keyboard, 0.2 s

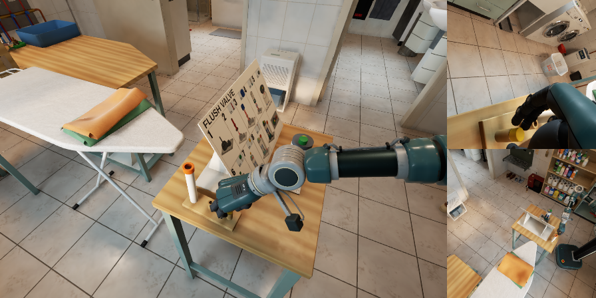R 18 516 289, -6 96 27, -97 0 -24, 23, tips 15 27 124, 24 64 125, 7 66 125, -10 40 66, -21 39 60. Base. Head -3 45. Camera 576, 0 70 71, 100 0 0

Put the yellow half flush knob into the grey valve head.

> x8 thumb 0 1 0 index 0 -3 0 middle 0 -3 0
